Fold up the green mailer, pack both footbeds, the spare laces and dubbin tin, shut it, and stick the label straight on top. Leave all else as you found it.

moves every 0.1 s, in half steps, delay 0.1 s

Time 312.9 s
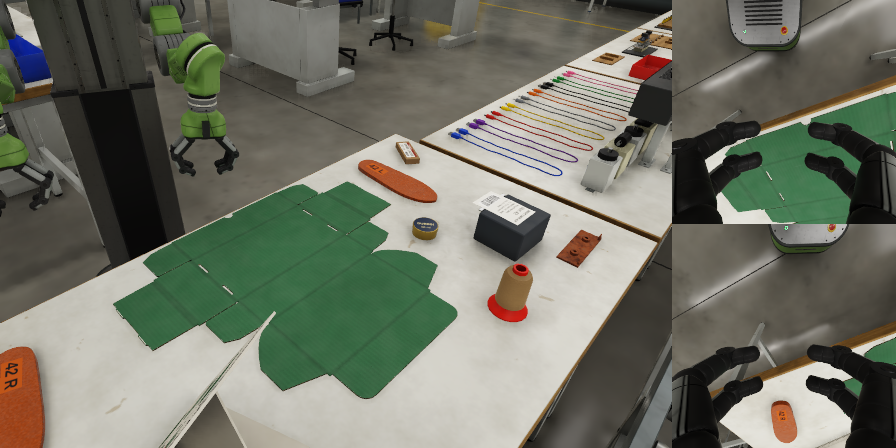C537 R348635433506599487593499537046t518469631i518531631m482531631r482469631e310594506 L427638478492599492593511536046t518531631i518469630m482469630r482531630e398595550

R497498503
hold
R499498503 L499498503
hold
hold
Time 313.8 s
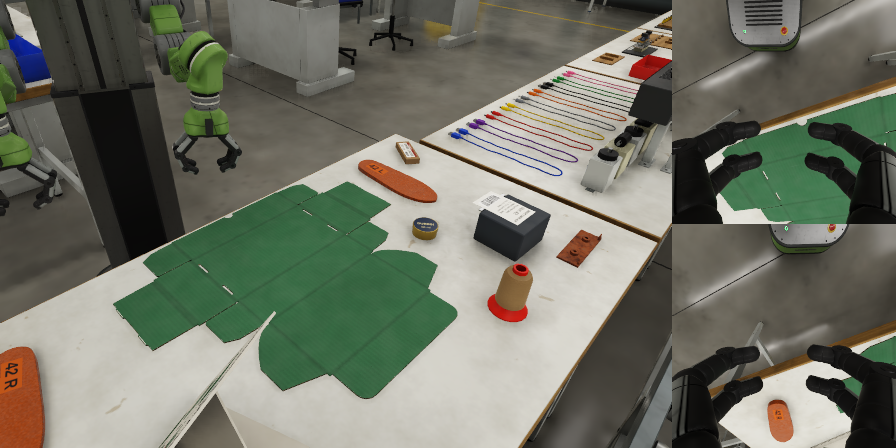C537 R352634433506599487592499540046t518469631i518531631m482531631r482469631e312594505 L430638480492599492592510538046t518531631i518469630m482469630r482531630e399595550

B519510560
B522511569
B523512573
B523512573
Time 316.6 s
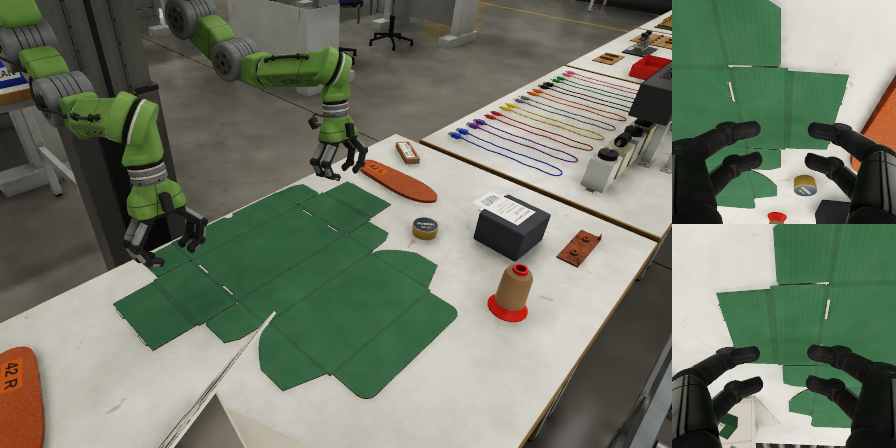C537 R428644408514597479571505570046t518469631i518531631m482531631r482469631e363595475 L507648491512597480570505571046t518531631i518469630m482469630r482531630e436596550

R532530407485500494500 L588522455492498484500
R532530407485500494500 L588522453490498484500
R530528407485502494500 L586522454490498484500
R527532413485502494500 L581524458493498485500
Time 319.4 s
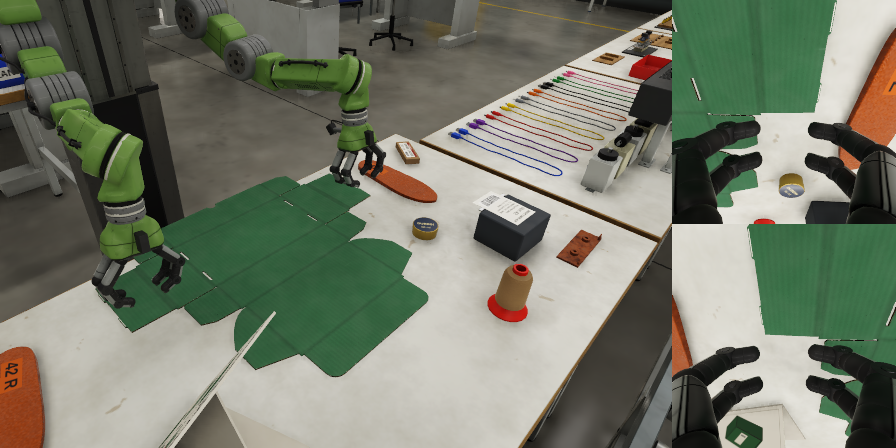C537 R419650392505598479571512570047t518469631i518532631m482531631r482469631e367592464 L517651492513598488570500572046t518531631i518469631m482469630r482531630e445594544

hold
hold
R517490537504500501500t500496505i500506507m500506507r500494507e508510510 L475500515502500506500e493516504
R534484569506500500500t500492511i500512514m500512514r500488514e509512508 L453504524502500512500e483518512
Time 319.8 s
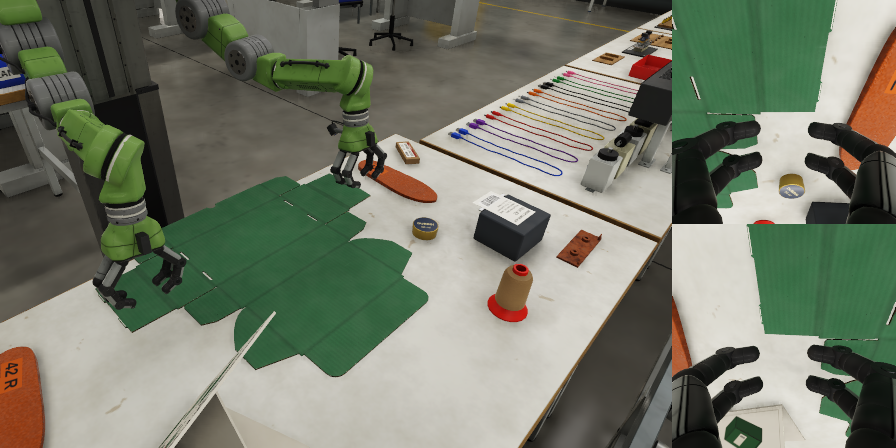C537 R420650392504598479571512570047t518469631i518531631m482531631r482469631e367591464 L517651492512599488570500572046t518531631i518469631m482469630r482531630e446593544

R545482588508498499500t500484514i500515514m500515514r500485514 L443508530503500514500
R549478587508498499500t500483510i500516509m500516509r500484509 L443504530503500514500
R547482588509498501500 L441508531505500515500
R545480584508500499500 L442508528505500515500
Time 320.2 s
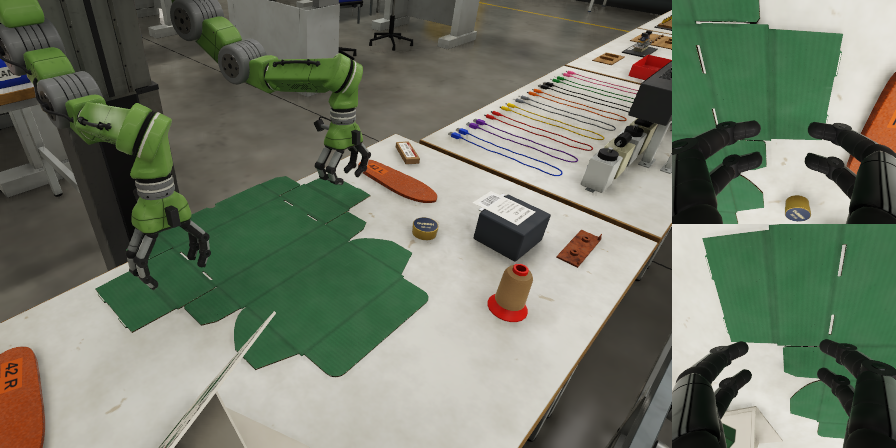C537 R429646409505599485570508571083t518451646i518550646m482550646r482450646e369594470 L505652498503599490569505572046t518531631i518469631m482469630r482531630e441597547

R545482584510500499500 L443508526503500516500
R545482584510500499500t500499500 L442508528503500516500
R545482584510498499500 L442508528503500516500
R542488581508498499500 L442508528505500515500
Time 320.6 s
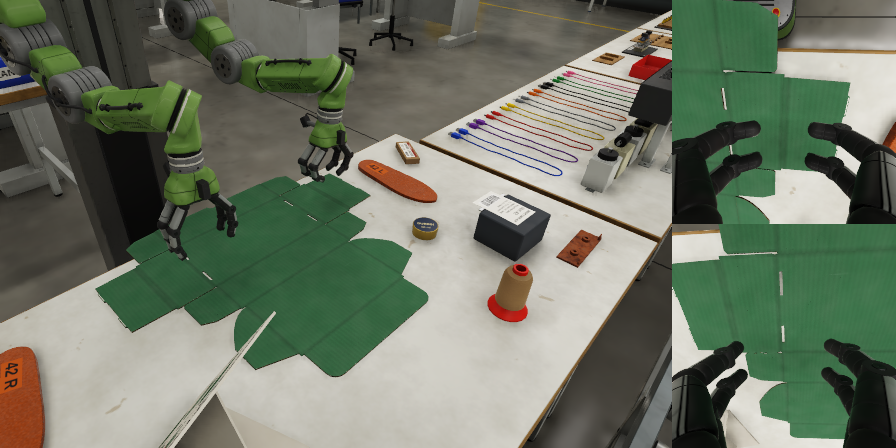C537 R438643426505599490570504571089t518447647i518553647m482553647r482447647e372593475 L493654503493599493568510572046t518531631i518469631m482469630r482531630e435599551

R535506564509500501500 L442508528505500515500
R524532547510500503500 L442508528504500518500
R513562525510500503500 L442508528504500518500
R505580509508500504500 L444508528503500516500
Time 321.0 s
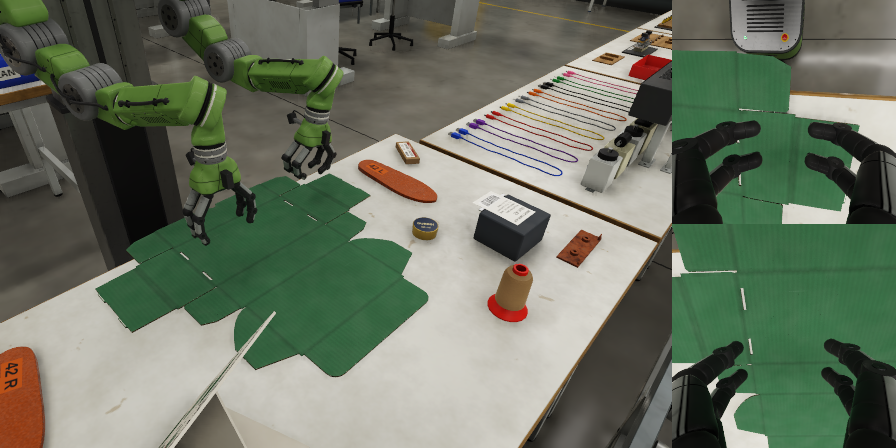C537 R445646439503600496570501572090t518447647i518553647m482553647r482447647e376593479 L482656509483598495567516573046t518531631i518469631m482469630r482531630e430599555

R498580501506500504500 L442508528505500515500
R496570499503500503500 L446508527505500515500
R496552499 L463504517
R497538499
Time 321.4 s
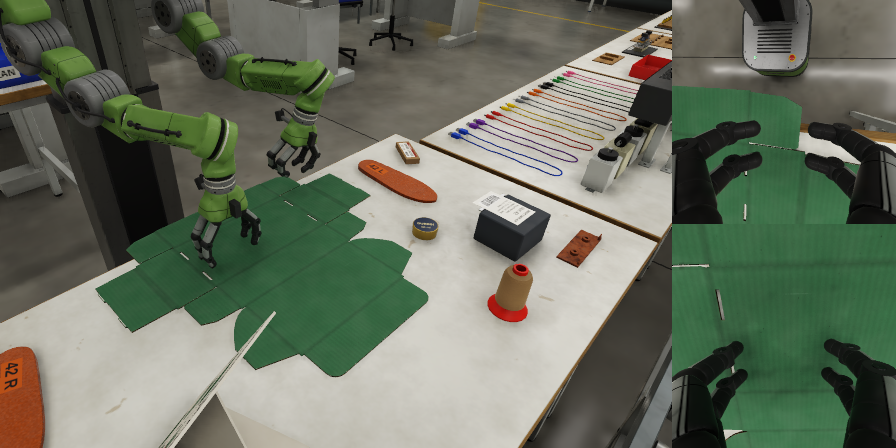C537 R445662439499600500570501572090t518447647i518553647m482553647r482447647e378595478 L471658514473596498565520573046t518531631i518469631m482469630r482531630e424599559

R496524499 L496498501
hold
hold
hold
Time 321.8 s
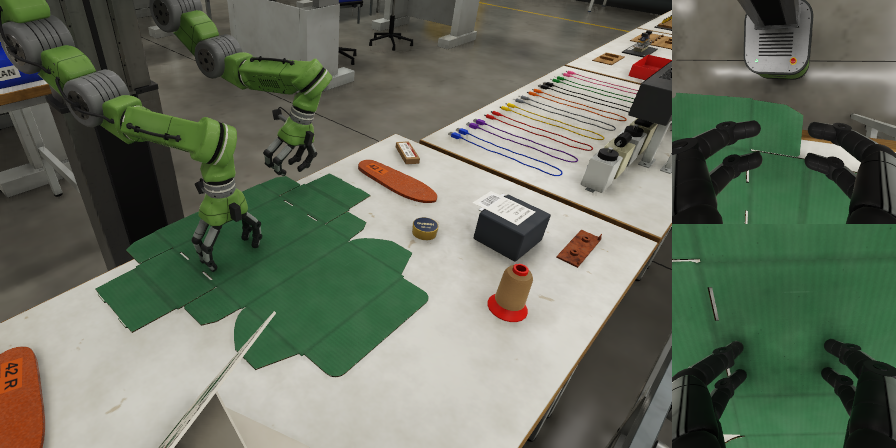C537 R446663439501600499570500572090t518447647i518553646m482553646r482446646e379596477 L469657515473596498565520573046t518531631i518469631m482469630r482531630e424599559

Rr500501501
hold
Ri500501501r500502501 L501502497
L502502495
hold
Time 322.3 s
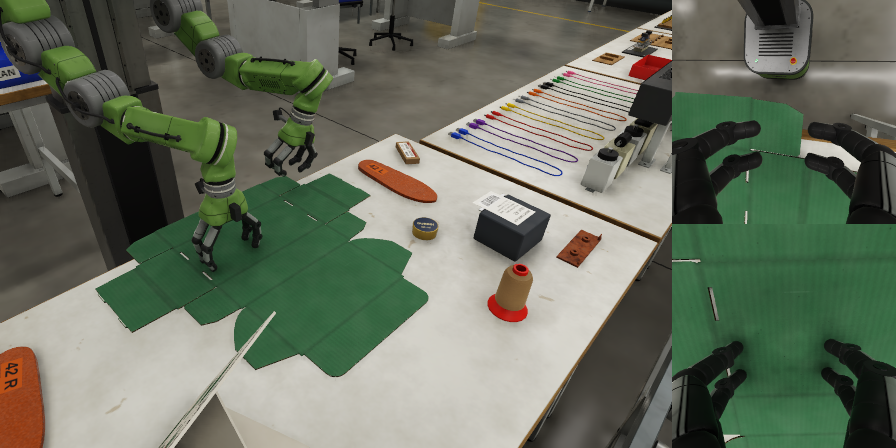C537 R446663439501600499570500572090t518447647i518553646m482553646r482446646e379596477 L470658515472596498565520573046t518531631i518469631m482469630r482531630e424599559

hold
Rm500501500
hold
Ri500501502 L494510506497500503500
Rr500503502 L482528521492498507500
Rm500501501 L477544525491498510500
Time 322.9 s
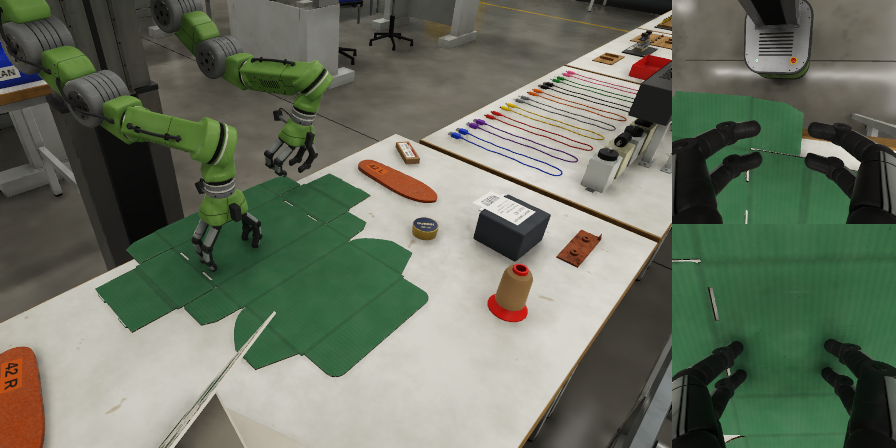C537 R446663439501600500570500572090t518447647i518553646m482553646r482446646e379596477 L469658515472596497565521573046t518531631i518469631m482469630r482531630e424599559

L485550511492498509500
Ri500501501r500503501 L489540493
Rm500499500 L482520479
L478498472
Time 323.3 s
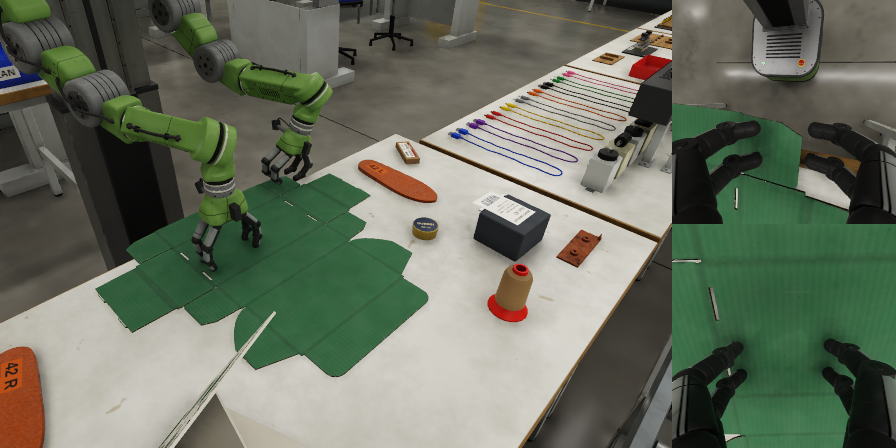C537 R446663439501600500570500572089t518447647i518553647m482554647r482446647e379596477 L465667518467594492562528573046t518531631i518469631m482469630r482531630e421603562

L483480476r500500501
L490468482
L490458484502502499500r500498501
L485458482503502497500i500502499m500501500r500498500
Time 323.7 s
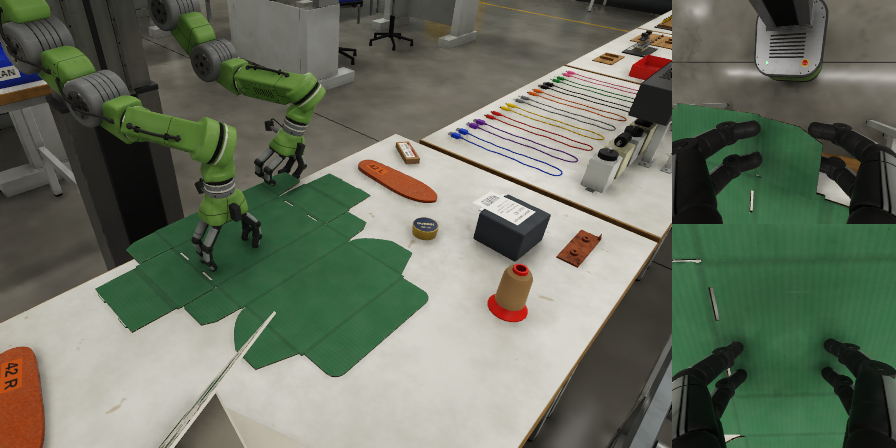C537 R446663439501600500570499572090t518447647i518553647m482553647r482447647e379596477 L462664514467594492562528573046t518531631i518469631m482469630r482532631e420602562

Ri500502500 L482462477504502494500t500497499i500506498m500505499r500494498
Rr500504501 L476468472502502489500t500494498i500511496m500510497r500489496
L473468469501502483500t500493498i500511496m500511496r500488495
L465474465497502478500t500497499i500505498m500505498r500494498
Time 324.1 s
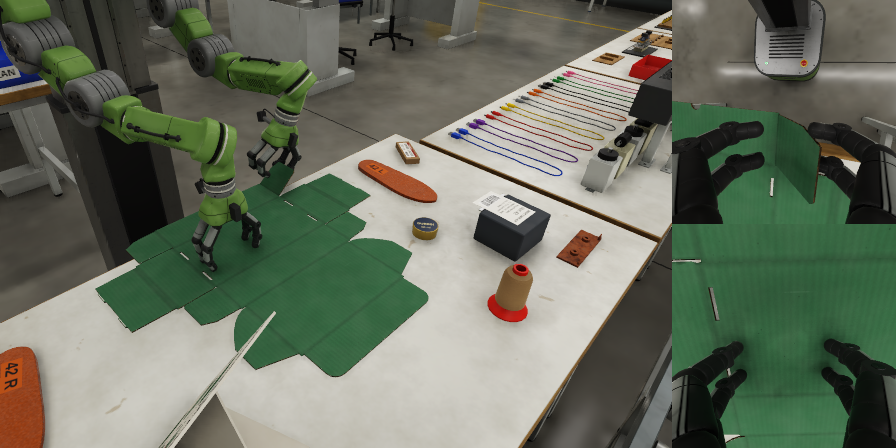C537 R446663439501600500570500572090t518447647i518553647m482553647r482446647e379596477 L458656510472596494565523573040t518530630i518474629m482474629r482528630e417599562

L462482462495502479500t500497500i500502501m500502501r500497500
L458494457494502481500t500505502i500489504m500490504r500509503
Rm500499500 L456506452494500481500r500511503
L454520452499500484500t500505501m500491502r500510502
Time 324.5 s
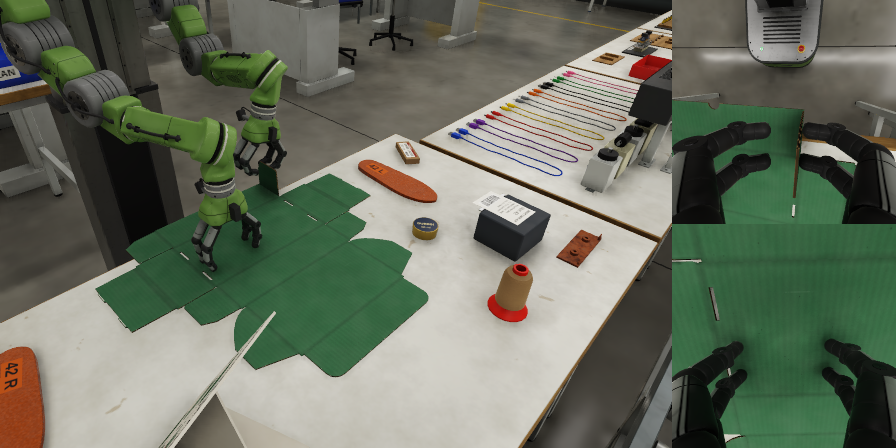C537 R446663439501600499570500572090t518447647i518553646m482554647r482447647e379596477 L451653503487599492568515571032t518526630i518478629m482478629r482525630e410600566

L457532453503500490500t500503501r500505501
L463542460506500498500r500499499e504516482
Re500500500 L472548467
L482544479t500499499
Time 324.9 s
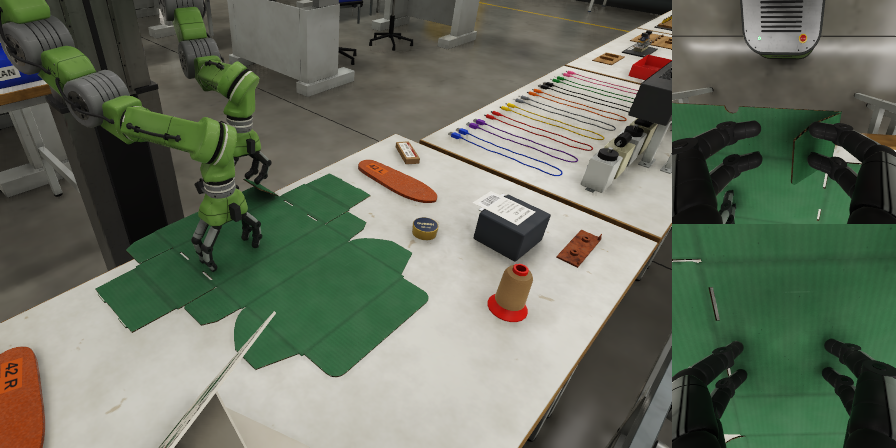C537 R446663439501600499570500572090t518447647i518553646m482553647r482447646e379596477 L443658494495600493569509571047t518532632i518469631m482469631r482534631e409602565

R496524501i500501501m500499500 L492530488
L499504498t500499498r500499500
L506464504497500499500t500499499
L515432507494500496500t500499500e494494515
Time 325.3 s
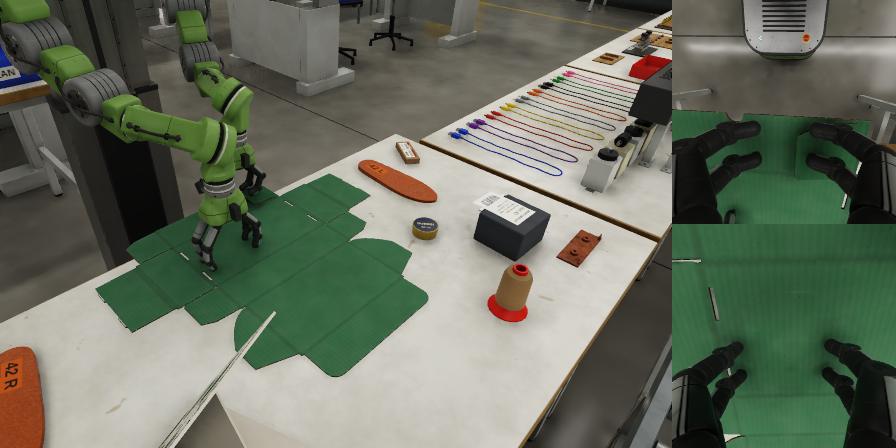C537 R446663439501600499570500572090t518447647i518553646m482553647r482447646e379595477 L440664491494600494569508572046t518531630i518469631m482469631r482532630e409604563

Rr500504501 L524412509487500487500e491494522
L541420503487500486500t500500501e496492514
L563442491489500491500
L583470478
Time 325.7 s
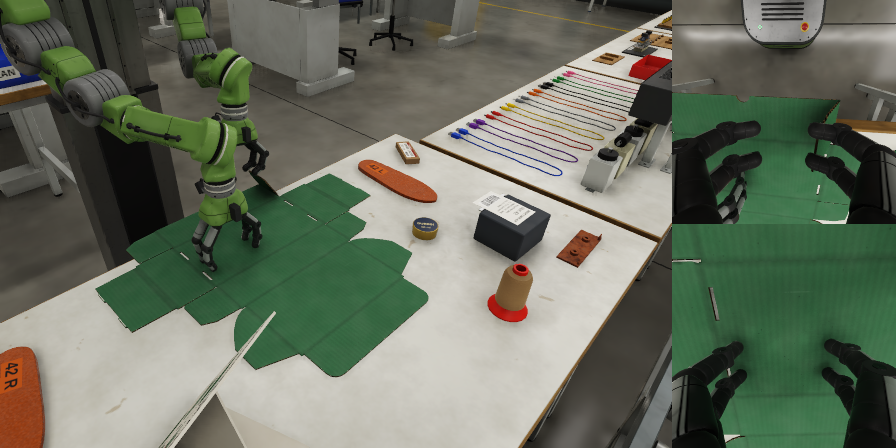C537 R446663439501600499570500572090t518447647i518553646m482553647r482447646e379596477 L445648493501599486570509571046t518531630i518469631m482469631r482531630e408602567

L595486470496500501500
L603494467
Rr500505501 L603498467497500503500
L603502467496502501500
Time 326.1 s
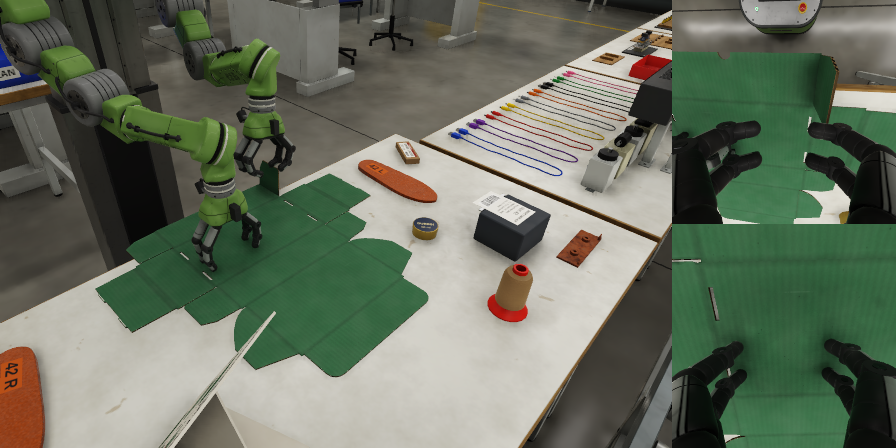C537 R446663439501600500570500572090t518447647i518553646m482553647r482447646e379595477 L463644488501598483570511571046t518531631i518469631m482469631r482531630e417600557

L603506467496502501500
L601516468496500499500
L597528469493500498500
R496526501 L595536470493500498500
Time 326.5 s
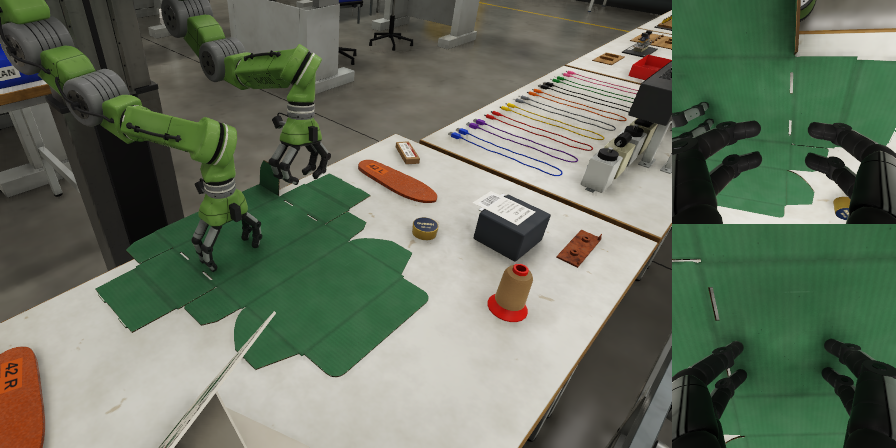C537 R446663439501600500570500572090t518447647i518553646m482553647r482447646e379595477 L483645481499598480570515569046t518531631i518469631m482469631r482531630e431596547

R496532501 L597538469492500496500
R497534503 L595540468492500496500
Rr500506502 L595542468492500496500
L578534474
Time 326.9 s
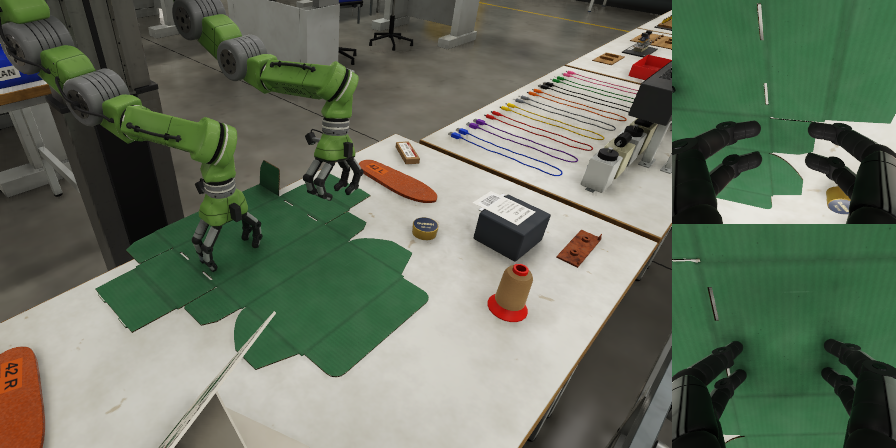C537 R446663439501600500570500572090t518447647i518553646m482553647r482446646e379595477 L503653476499597476571518568046t518531631i518469631m482469631r482531630e445592539

Rt500501500m500501500 L542518486497500497500
Rr500507502
Ri500503502r500508502 L501502497
R494534500i500504502
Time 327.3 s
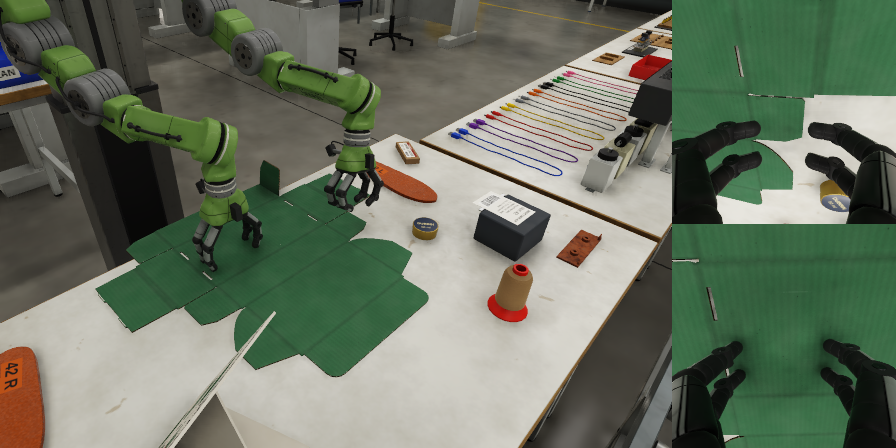C537 R446663439501600500570500572089t518447647i518552646m482552646r482445646e379595477 L512657473500596474571519568046t518531631i518469631m482469631r482531630e453588536

Rm500502500r500509502
Rm500501500 L503518497498500501500
Ri500504501r500509502 L505542496497500503500
Ri500505501 L505554496
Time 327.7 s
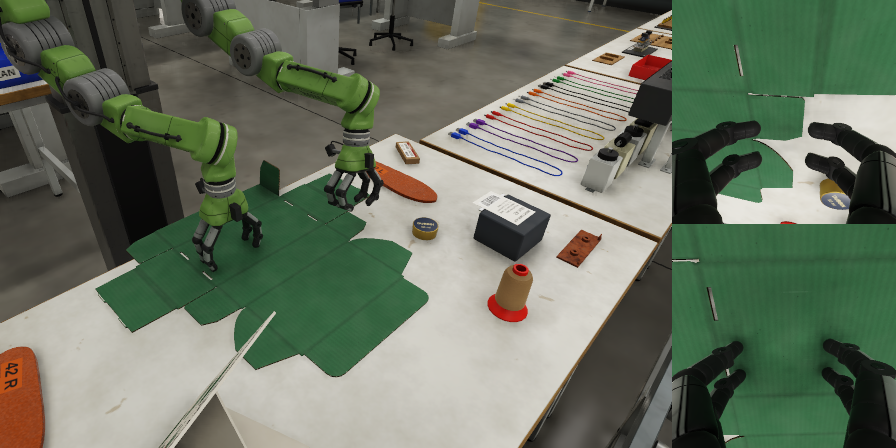C537 R446663439501600500570499572089t518447647i518552647m482553647r482445646e379595477 L513657472500596473571519568046t518531631i518469631m482469631r482531630e452588536

Rr500510502 L504544494
L502528493
L497514492
Ri500505501 L492510490
